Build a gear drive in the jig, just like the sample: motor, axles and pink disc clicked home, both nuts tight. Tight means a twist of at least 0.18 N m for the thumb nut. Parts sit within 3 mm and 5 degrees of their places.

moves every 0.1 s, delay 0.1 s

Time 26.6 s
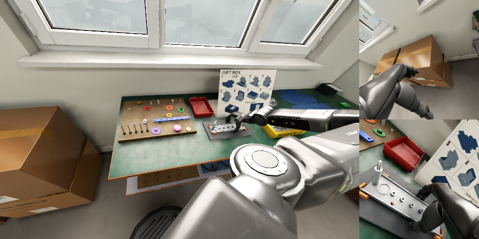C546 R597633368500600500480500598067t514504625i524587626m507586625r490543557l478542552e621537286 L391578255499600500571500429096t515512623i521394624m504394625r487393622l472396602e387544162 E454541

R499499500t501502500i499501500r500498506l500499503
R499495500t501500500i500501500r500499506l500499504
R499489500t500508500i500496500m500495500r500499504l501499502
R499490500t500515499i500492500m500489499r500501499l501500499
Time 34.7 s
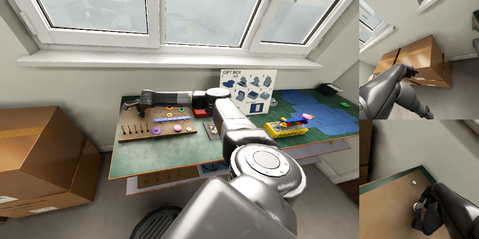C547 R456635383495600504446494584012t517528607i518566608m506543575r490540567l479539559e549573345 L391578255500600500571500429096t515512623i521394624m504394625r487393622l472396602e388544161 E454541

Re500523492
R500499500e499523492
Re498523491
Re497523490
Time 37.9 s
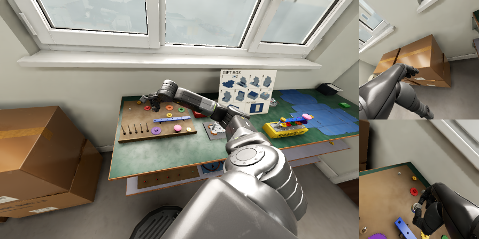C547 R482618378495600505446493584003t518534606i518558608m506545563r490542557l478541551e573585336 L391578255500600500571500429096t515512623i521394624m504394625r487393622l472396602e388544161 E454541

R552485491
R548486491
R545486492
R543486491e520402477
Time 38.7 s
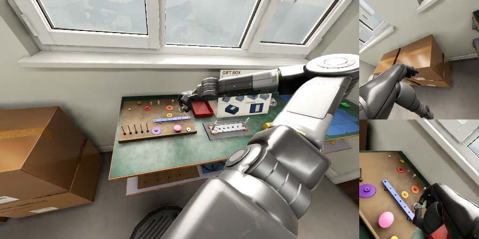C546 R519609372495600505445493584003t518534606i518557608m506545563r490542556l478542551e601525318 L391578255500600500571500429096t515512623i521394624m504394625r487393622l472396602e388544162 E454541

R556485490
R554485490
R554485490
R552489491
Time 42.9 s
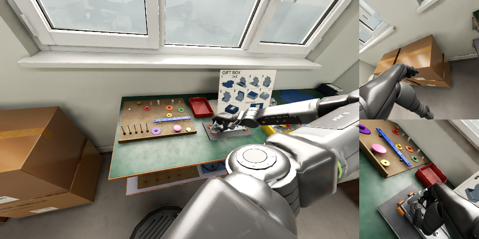C546 R573633363495600505446493584004t518533606i518558608m506545563r490542556l478542551e616530297 L391578255499600500571500429096t515512623i521394624m504394625r487393622l472396602e387544162 E454541

Rt500495501i499505500m500500501
Rt500494501i499506500m500499505r500498503l500500503
Rt500497500m500499506r500499506l501498505
Rt500500499m500500506r500499505l501497506
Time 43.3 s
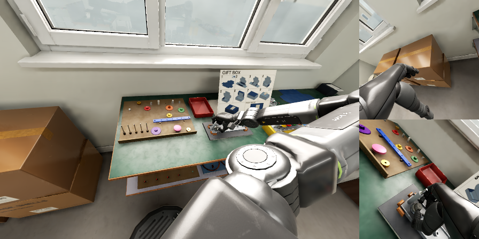C546 R572634363495600505446493584012t518528607i518563608m506545564r490541557l478542552e616530297 L391578255499600500571500429096t515512623i521394624m504394625r487393622l472396602e387544162 E454541

R500498500m500500506l500499503
R500492500m500499505r500500502l500500502
R499483500m500499504r500500502l500500502
R499472499r500500502
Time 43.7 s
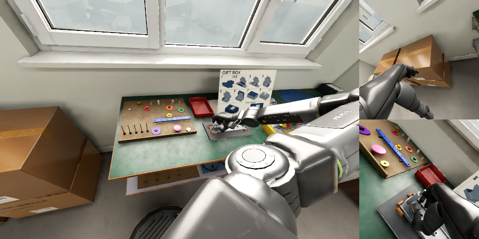C546 R573632363495600505446493584012t518528606i517566608m506544573r490540563l478540557e616529297 L391578255499600500571500429096t515512623i521394624m504394625r487393622l472396602e387544162 E454541

R499464499r500500502
R500455500r500500502
R499448501r500500502l500499501
R498446500
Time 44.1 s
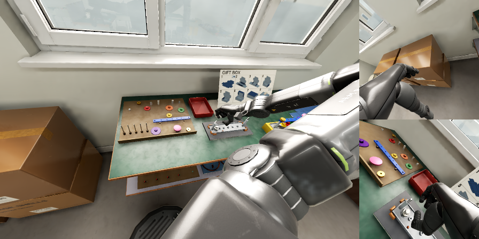C546 R573615363495600505446493584012t518528606i517566608m506543574r490540565l478540559e605510298 L391578255499600500571500429096t515512623i521394624m504394625r487393622l472396602e387544162 E454541

R498449499
R498460499l501500500
R499472500499499501500e482483490
R500480500e508497481
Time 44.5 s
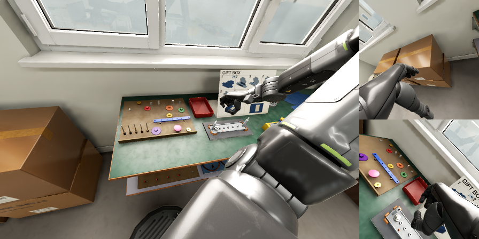C546 R572596363495600505446494584012t518528606i517566608m506543574r490540566l479539560e586489297 L391578255500600500571500429096t515512623i521394624m504394625r487393622l472396602e388544162 E454541

R501483500e522505474
R502489500e517505482
Re506503494
R499499501
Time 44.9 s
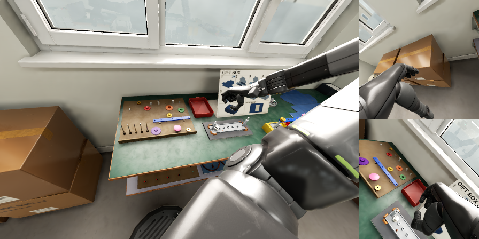C546 R572591363494600504445494584012t518528606i517566608m506543574r490540566l479539559e591490289 L391578255499600500571500429096t515512623i521394624m504394625r487393622l472396602e387544162 E454541

hold
hold
R498500499500501501500
R495500499499502504500
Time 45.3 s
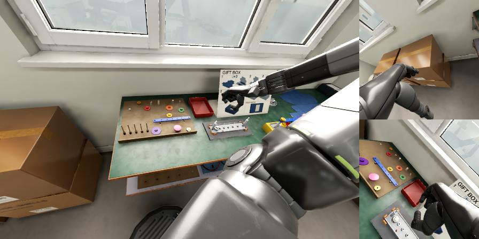C546 R572591363494600504446494584012t518528606i517566608m506543574r490540566l479539559e591490288 L391578255500600500571500429096t515512623i521394624m504394625r487393622l472396602e387544162 E454541

R490501499498504507500
R485501500497505511500
R480500500496506515500
R476499500495508518500e511510503
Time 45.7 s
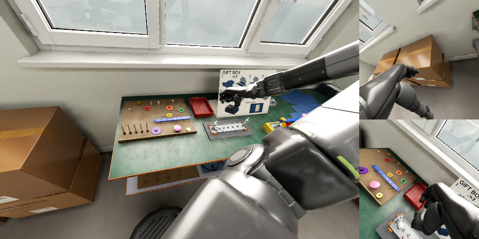C546 R567591363482598501452490587012t518528606i517566608m506543574r490540566l479539559e593491289 L391578255500600500571500429096t515512623i521394624m504394625r487393622l472396602e387544162 E454541

R472498500494509521500e512512504
R467496500492510525500e515516505
R465493501490511529500e517519506
R463488503489512532500e517521507
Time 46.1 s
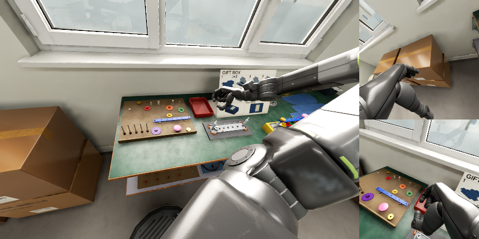C546 R554590363451587496468486594012t518528606i517566608m506543574r490540566l479539559e598497290 L391578255500600500571500429096t515512623i521394624m504394625r487393622l472396602e387544162 E454541

R462484504487512534500e517524508
R461480505485512537500e517527509
R462476507483512540500e516529511
R464472509481512542500
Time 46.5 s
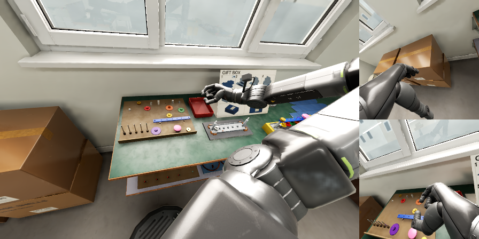C546 R536581365414550494491496599012t518528606i517566608m506543574r490540566l479539559e605506294 L391578255500600500571500429096t515512623i521394624m504394625r487393622l472396602e387544162 E454541

R467469511479511543500
R471467512477510545500
R476467514476508546500
R480469515474507546500
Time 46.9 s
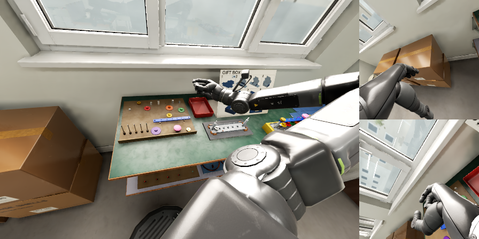C546 R523566370401487503500525597012t518528606i517566608m506543574r490540566l479539559e611520299 L391578255500600500571500429096t515512623i521394624m504394625r487393622l472396602e387544162 E454541

R483472516472506547500
R485476517470504547500e497535523
R486482517468502547500e494536524
R486489517467501546500e492535524
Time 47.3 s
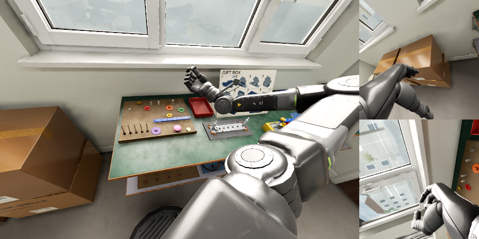C546 R518554377425438523482553583012t518528606i517566608m506543574r490540566l479539559e612534308 L391578255500600500571500429096t515512623i521394624m504394625r487393622l472396602e387544162 E454541

R485497515466501543500e487530525
R483504514464500541500e483526525
R482511512464499538500e482521523
R480518510464499535500
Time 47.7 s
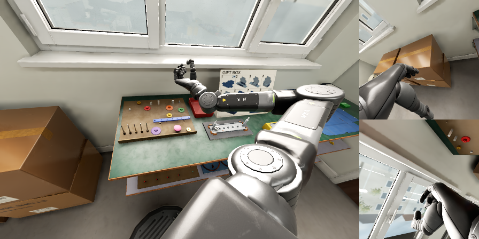C546 R513552386473425561442563552012t518528606i517566608m506543574r490540566l479539559e607547318 L391578255500600500571500429096t515512623i521394624m504394625r487393622l472396602e387544162 E454541

R479523507463500533500
R478527504461500531500
R478530501462501528500
R478531497462502526500e482506516
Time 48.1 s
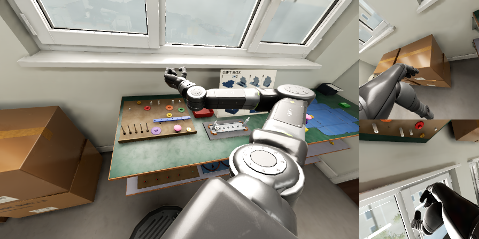C547 R506562390503462593414546521012t518528606i517566608m506543574r490540566l479539559e599553327 L391578255500600500571500429096t515512623i521394624m504394625r487393622l472396602e388544162 E454541

R479530493463503524500e483501514
R479528490463504523500e484498512
R479527486464505521500e486497511
R480523483465506519500
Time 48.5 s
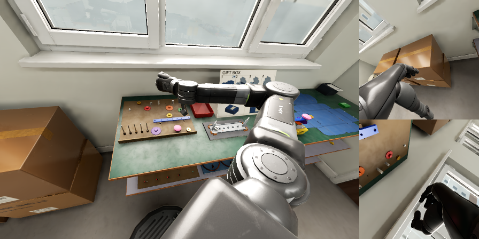C546 R496580388511525596401516507012t518528606i517566608m506543574r490540566l479539559e592555333 L391578255500600500571500429096t515512623i521394624m504394625r487393622l472396602e388544162 E454541

R481519481466507518500
R481515478467507517500
R481512476470507515500e489494507
R482508475472507513500e490492506
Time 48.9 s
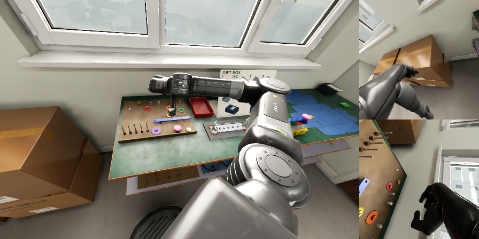C546 R487590379507569572401495515012t518528606i517566608m506543574r490540566l479539559e586554337 L391578255500600500571500429096t515512623i521394624m504394625r487393622l472396602e388544162 E454541

R483503476473508511500e490493506
R485501476475508509500e489494506
R486499477478507508500e490494505
R488497479479506507500e494494503
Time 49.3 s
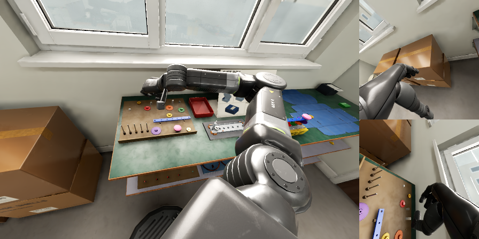C546 R481592369502590544405488528012t518528606i517566608m506543574r490540566l479539559e581551339 L391578255500600500571500429096t515512623i521394624m504394625r487393622l472396602e388544162 E454541

R489495481481505506500e493496503
R491495482484505505500e493496503
R493497485487505504500e495496502
R494495488489504503500
